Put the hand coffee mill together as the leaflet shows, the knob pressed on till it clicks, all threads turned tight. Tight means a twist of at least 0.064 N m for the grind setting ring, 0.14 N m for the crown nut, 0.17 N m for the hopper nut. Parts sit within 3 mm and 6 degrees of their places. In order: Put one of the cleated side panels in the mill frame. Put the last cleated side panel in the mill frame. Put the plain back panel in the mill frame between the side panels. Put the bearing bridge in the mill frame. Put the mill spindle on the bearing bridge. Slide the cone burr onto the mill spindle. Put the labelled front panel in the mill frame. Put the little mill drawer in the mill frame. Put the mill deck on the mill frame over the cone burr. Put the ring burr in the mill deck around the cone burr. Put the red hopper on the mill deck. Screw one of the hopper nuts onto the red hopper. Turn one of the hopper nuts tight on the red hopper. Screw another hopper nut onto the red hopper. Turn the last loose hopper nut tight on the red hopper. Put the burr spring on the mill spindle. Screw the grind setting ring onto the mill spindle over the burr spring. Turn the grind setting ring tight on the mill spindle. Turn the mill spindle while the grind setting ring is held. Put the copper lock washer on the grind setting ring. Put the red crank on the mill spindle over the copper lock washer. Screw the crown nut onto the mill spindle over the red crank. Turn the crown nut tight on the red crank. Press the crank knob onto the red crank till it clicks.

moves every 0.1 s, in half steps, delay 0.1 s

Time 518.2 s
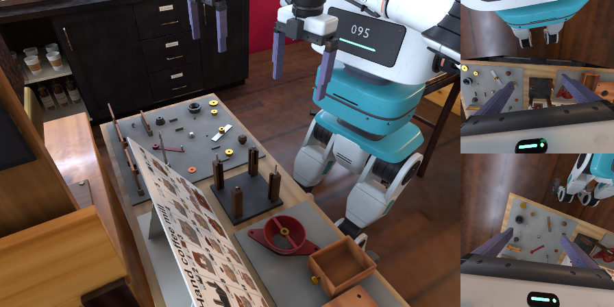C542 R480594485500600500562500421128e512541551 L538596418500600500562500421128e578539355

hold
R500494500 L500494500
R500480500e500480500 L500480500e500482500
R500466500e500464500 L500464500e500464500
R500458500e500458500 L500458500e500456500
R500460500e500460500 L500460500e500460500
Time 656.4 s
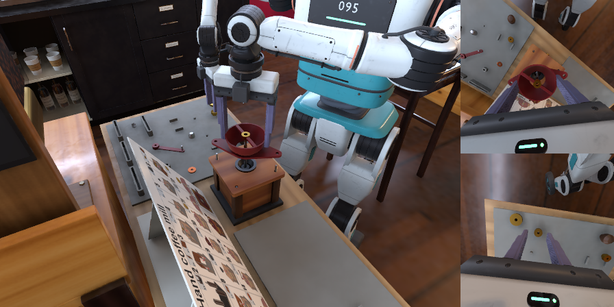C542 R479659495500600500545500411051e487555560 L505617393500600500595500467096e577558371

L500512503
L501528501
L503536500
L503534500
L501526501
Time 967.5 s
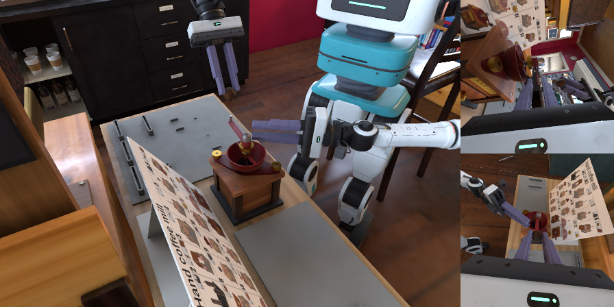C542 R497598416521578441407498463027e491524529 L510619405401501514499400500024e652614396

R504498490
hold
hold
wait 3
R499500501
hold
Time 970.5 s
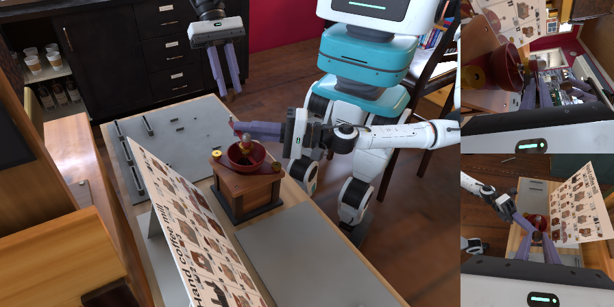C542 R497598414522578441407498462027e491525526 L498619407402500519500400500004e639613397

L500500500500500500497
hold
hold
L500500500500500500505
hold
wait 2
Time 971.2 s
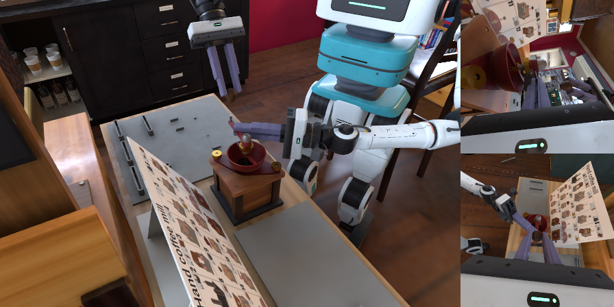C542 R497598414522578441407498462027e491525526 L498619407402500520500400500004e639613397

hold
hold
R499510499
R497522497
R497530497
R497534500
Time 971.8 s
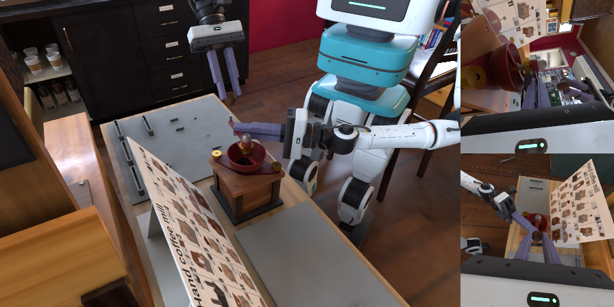C542 R497601414522578441407498462027e491525525 L498619407402500520500400500004e639613397

R497528500
R500520500
R500510500
R500504500
hold
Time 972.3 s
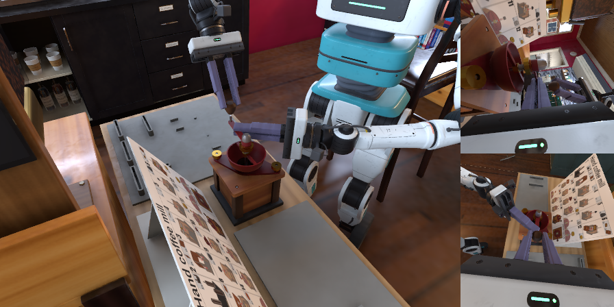C542 R497607414522578441407498462027e490528524 L498619407402500520500400500004e639613397

hold
hold
hold
R501500499
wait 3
R499506501501500499500
R499512501
R499514501
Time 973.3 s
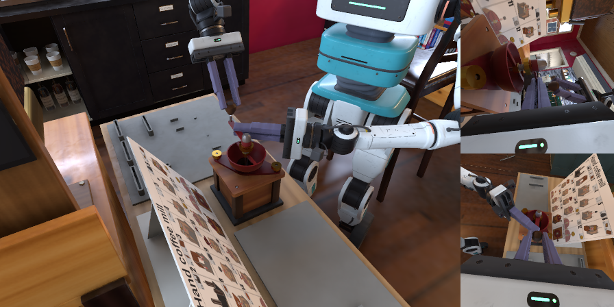C542 R497607414522578442407498462027e489528523 L498619407402500520500400500004e639613397

R500510500
R500506500
hold
hold
hold
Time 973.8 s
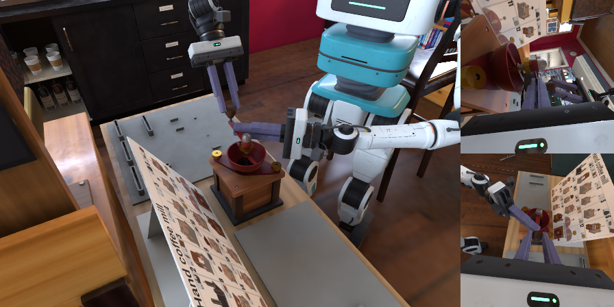C542 R497610414522578442407499462027e489529523 L498619407402500520500400500004e639613397

R500510500
R500518500
R500518500
R500514500
hold
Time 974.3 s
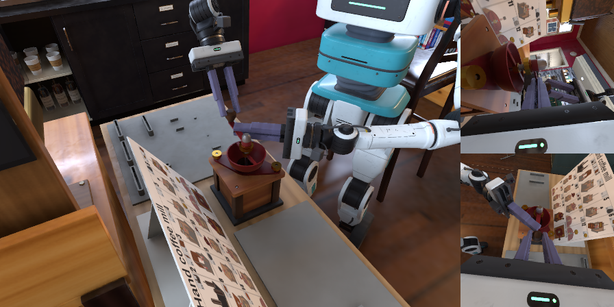C542 R497613414522578442407499462027e488531522 L498619407402500520500400500004e639613397

hold
hold
hold
R500502500500500500510
R500502500500500500509
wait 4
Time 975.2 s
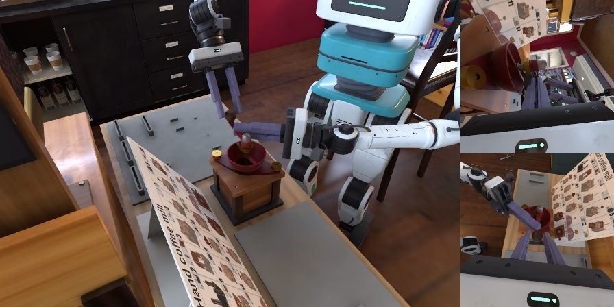C542 R497613414522578442407499462036e488531522 L498619407402500520500400500004e639613397

R500498500503498500500
R501494499506498503500
R503490497510500504500
R503488497514498505500
R501488496514498505500e510486474
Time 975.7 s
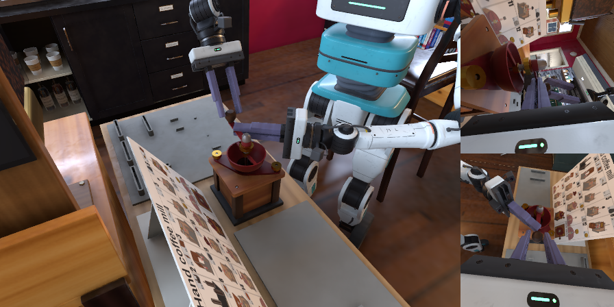C542 R497612414522581445408499462036e490529520 L498619407402500520500400500004e639613397

R501488496514498505500e509492476
R501490499514498505500e511488473
R501488499516498506500e514486472
R503488497513498506500e510492474
R501492496510498504500e503504481
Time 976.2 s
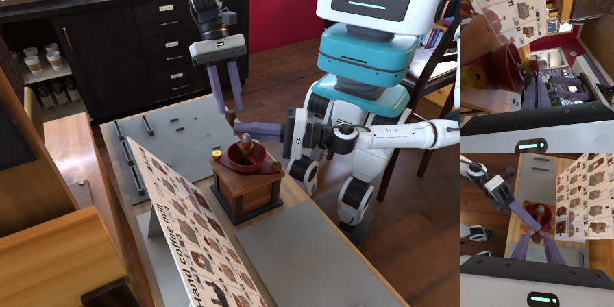C542 R497609413518589458409500460036e493525512 L498619407402500520500400500004e639613397

R499496499506500503500e498508490
R500498500e497506497
R500498500500500500500
hold
hold
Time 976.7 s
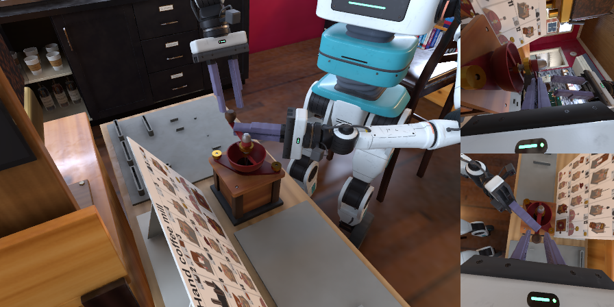C542 R497608413517591463409500459036e493526510 L498619407402500520500400500004e639613397

R500500500500500500464
hold
hold
hold
hold
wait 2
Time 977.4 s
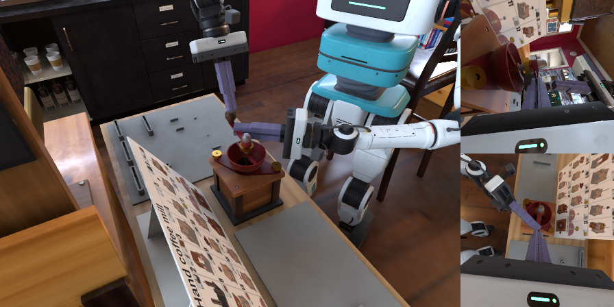C542 R497608413517591463409500459000e493526510 L498619407402500520500400500004e639613397

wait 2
R500508500
R501516499
R501518499
R501522499
R503526497 L500498500501500501500
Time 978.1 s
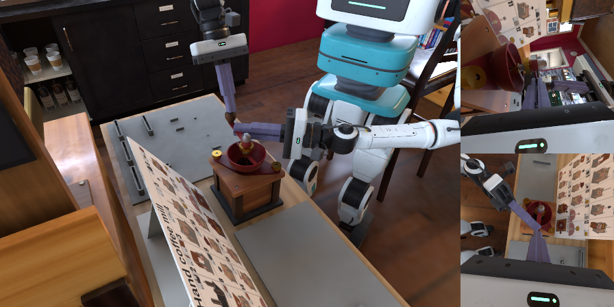C542 R497609413517591462409500459000e493527510 L498619407402501519500400501004e639613397

R503530497
R503530497
hold
hold
R503518497
R501506499
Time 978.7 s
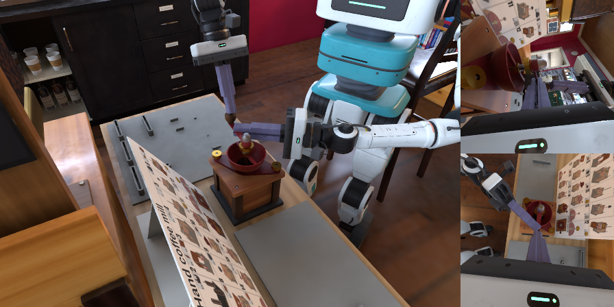C542 R497610413516591462409499459000e493527509 L498619407402501519499400502004e639613397

R501492501
R499478504500500500540
R496472507
R496478507
hold
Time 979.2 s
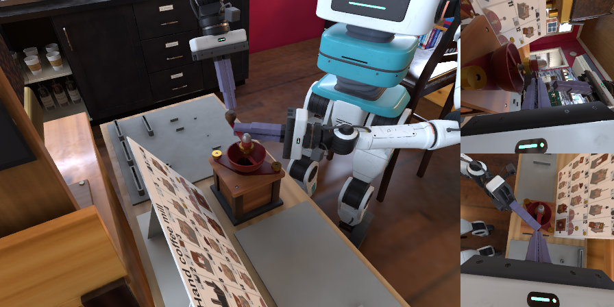C542 R497606413516591463409500459010e493525511 L498619407402500520500400500004e639613397

R500496500
hold
hold
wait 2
L499498499500496500500
L497498497500492500500
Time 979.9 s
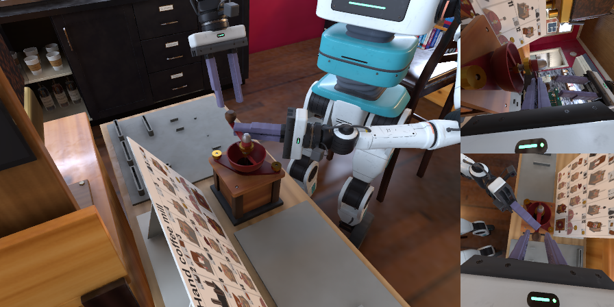C542 R497605414517591463409500459040e493525512 L498619407402500519500400500004e639613397

L496500499500492500500
L496500499500492500500
hold
hold
hold
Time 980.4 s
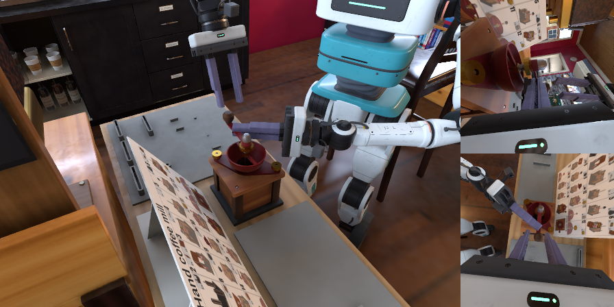C542 R497605414517591463409500459040e493525512 L497619407401500513500400500004e639614398

L500500500500500500516
hold
hold
hold
hold
hold
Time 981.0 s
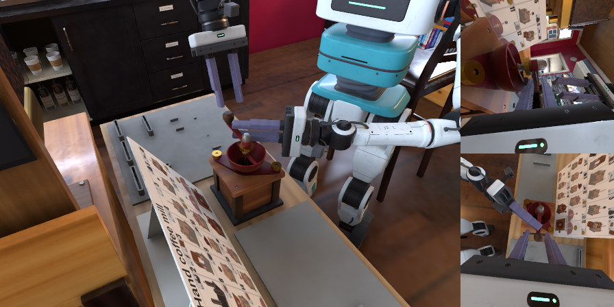C542 R497605414517591463409500459040e493525512 L497619407401500513500400500020e639614398

R498500509500500500520 L507500498
R492500520 L520500496
R489498536 L534500496
R484498553 L546500494
R479498568 L553496486
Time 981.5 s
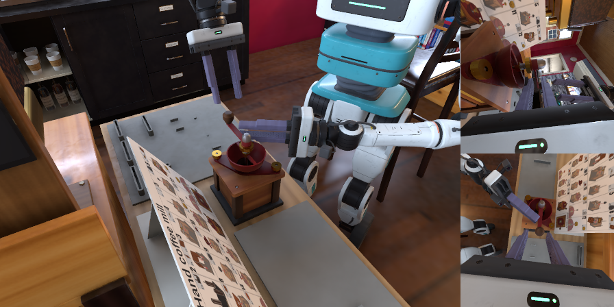C542 R495604420517591463409500459058e492525516 L503619406401500513500400500020e643614397

R477496573 L554488471
R478496572e491516570 L552482461
R479498568 L550480454
R481500556 L547478451
R488498537 L545478454
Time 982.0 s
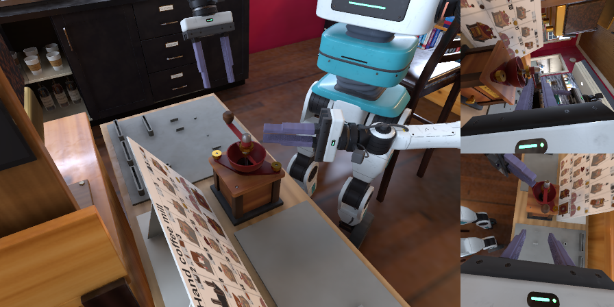C542 R489604439516591462409500459060e490528536 L517615396401500513500400500020e658610393

R494500522 L538482461
L527490473
L513494485
R500500500
hold
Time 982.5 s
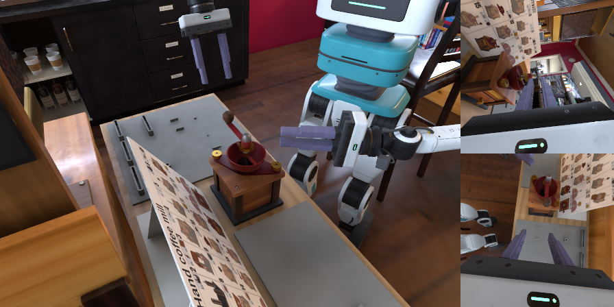C542 R487604443517591463409500459060e490529541 L525611388401500513500400500020e666607391

L500500500
hold
hold
hold
hold
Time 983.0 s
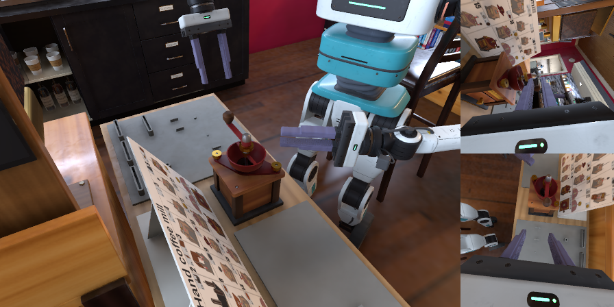C542 R487604443517591463409500459060e490529541 L525611388401500513500400500020e666607392

hold
hold
hold
hold
hold
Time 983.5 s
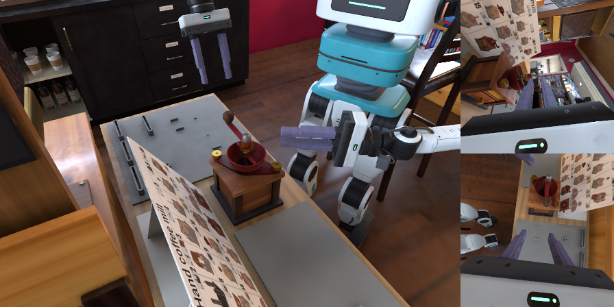C542 R487604443517591463409500459060e490529541 L525611388401500513500400500020e666607392

done
